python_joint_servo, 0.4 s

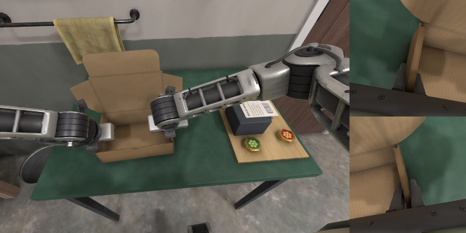R joints 80 18 -108 104 48 -79 97, 442 -39 36, 44 -7 -90, -2 -100 7, 12. L joints 92 43 -127 115 -137 55 -85, 442 187 18, 44 1 -90, 1 -100 0, 9. Torso joints 397. Base. Head -8 50. Camera 114 -11 486, 64 -9 -76, -14 -99 0
right.servo_j([1.391, 0.317, -1.877, 1.818, 0.845, -1.373, 1.685])
right.gripper.move(0.012)
left.servo_j([1.600, 0.754, -2.220, 2.014, -2.391, 0.968, -1.490])
left.gripper.move(0.009)
torso.move(0.397)
base.move(0.000, 0.000, 0.000)
head.move(-0.141, 0.871)

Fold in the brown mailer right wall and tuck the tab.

right.servo_j([1.386, 0.382, -1.879, 1.860, 0.798, -1.287, 1.683])
right.gripper.move(0.007)
left.servo_j([1.584, 0.752, -2.224, 2.009, -2.425, 0.964, -1.475])
left.gripper.move(0.006)
torso.move(0.396)
